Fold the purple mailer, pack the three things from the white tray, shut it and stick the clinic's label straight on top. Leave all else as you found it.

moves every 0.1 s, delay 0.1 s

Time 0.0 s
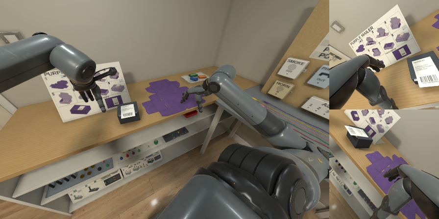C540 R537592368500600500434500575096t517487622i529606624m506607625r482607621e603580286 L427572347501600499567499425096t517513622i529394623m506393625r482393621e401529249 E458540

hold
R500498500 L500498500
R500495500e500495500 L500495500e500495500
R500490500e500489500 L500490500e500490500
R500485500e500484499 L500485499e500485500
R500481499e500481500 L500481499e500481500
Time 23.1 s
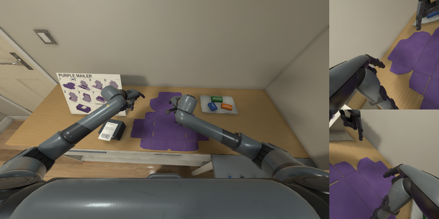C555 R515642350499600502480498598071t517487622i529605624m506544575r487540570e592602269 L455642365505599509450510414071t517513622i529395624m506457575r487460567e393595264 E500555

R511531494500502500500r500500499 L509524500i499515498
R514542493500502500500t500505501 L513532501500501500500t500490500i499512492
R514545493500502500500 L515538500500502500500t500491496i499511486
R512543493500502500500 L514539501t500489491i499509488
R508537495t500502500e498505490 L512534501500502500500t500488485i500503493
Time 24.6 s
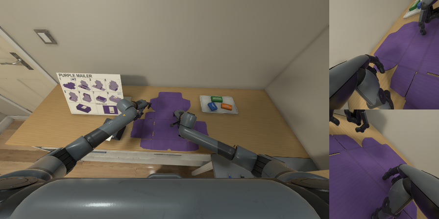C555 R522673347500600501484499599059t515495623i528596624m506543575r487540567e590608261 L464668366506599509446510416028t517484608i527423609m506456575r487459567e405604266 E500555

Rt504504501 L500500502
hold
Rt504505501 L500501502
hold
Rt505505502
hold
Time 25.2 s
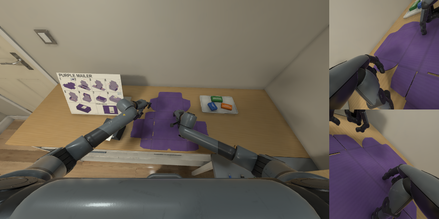C555 R522673347500600501483499599058t516495623i528596625m506543575r487540567e591608261 L464668366506599509446510416028t517484608i527423609m506456575r487459567e405604267 E500555

R502513498t505505502i500499500
R501515498t502505501i500498500
R501516497t501511501i499493501m500500498r500500498
Rt501517502i499487502m500500497r500500497
Rt502518502i499486502m500500497r500500497
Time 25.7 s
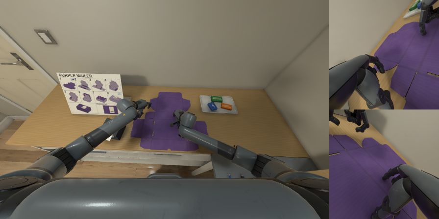C555 R522673347500600501483499599058t515494623i528595625m506544574r487540567e590608262 L464668367506599509446510416028t517484608i527423609m506456575r487459567e405604267 E500555

Rt502517502i499488501m500500497r500500497
Rt503519502i499486501m500500497r500500497 L500502502
R503518498t503520502i499486501m500500497r500500497 L501508502
Rt503519502i499487501m500500497r500500497 L501515503
Rt503518502i499489501m500500497r500500497 L501517503
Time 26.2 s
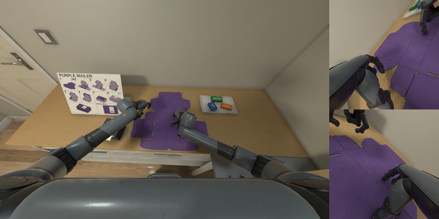C555 R522673347499600502484498599057t514495623i528592626m506544569r487540562e590608261 L464669367506599509446510416028t517484608i527423609m506456575r487459567e405605267 E500555

L501516503
Rt503517502i499490501m500500497r500501498 L501511503
hold
Rm500501498r500501499
Rt503518502m500501498r500501499 L500501502
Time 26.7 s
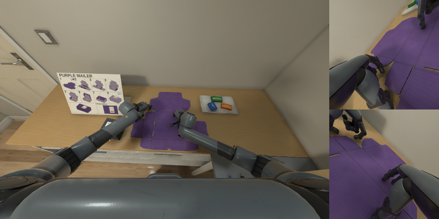C555 R522673347499600502484498599057t513495623i528592626m506544565r487541558e590608261 L465675367506599509446510416028t517484608i527423609m506456575r487459567e408606268 E500555

hold
Ri499489500r500501499 L500503502
L500505502
L500506502500501500500
L500506503
Rt504515502i500493501 L500502502
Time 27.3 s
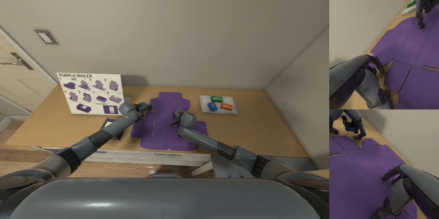C555 R522673347499600502484498599057t513495623i528592626m506545563r486542557e590608261 L465676367506599509446511417028t518484608i527423609m506456575r487459567e408606268 E500555

Rt504513502i500494501
L500502503
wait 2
R503519498
Lt499500500
L502503503
L503504502500499500500
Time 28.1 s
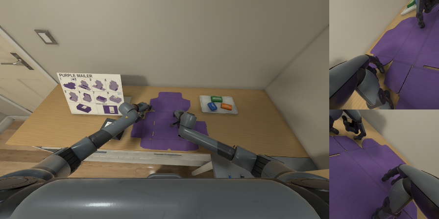C555 R522673348499600502484498599057t514495623i528591626m506545563r486542557e590608261 L465676367506599509446511417028t517484608i527423609m506456575r487459567e408606268 E500555

L505504502
L506504502t501500500
L507504502499500500500
L507504502
L507502502t503500500
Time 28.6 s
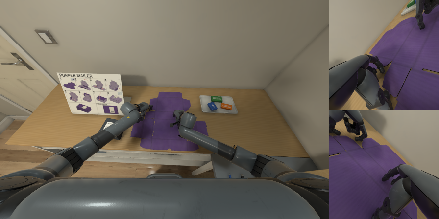C555 R522673348499600502484498599057t514495623i528591626m506545563r486542557e590608262 L467676367505599509446510416028t515485607i527423609m506456575r487459567e409607268 E500555

L506499502
L506496502
L506495502t505500500
Rt504513502i500496500 L506493501t506499500
L507490501t507499500
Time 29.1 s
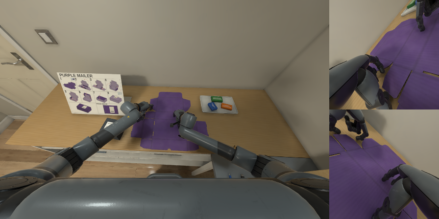C555 R522673348499600502484498599057t513494623i528591626m506545563r486542557e591608261 L467673367505599509446510417029t514485608i527423609m506456575r487459567e409607268 E500555

L510486501
Rt503511502i500498500 L514483501t508499499
Rt503509502i500499500m500500501 L520481501
Rt503507501i500501500m500500502r500500501 L525481501t509499499
Rt503506501i500502500m500500503r500499502 L531486501
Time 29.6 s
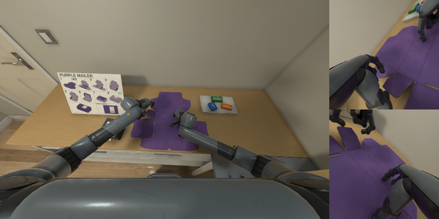C555 R523673348499600502484498599057t513494623i528591626m506545564r486542557e591608262 L472663367505599509446510417028t515485608i527423609m506456575r487459567e408606269 E500555

Rm500499504r500499504 L535495501t508499500
R503519498t503504501i500502500m500499504r500499504 L535506500
R503520498501500500500i500502500m500499504r500499504 L531515500
Rt503503501m500500503 L525522501t501503501
R504520498i500503499m500500503r500500502 L521525502t500505502
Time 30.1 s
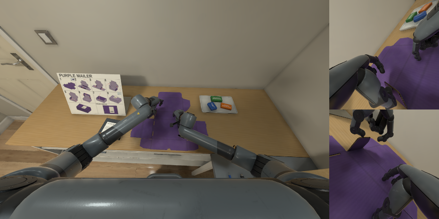C555 R521673348499600502483498599057t514495623i528592626m506543569r487541562e590608262 L487661366505600508446509416026t524482607i527423609m506456575r487459567e415608272 E500555

Rt503503501r500500502 L517520502t499503501
R503520497m500500502 L513522501t498502501
R503520497r500500502 L508522501t497501500
Rm500500501 L503519502t496501500
Rm500500501 L500513503t495500500
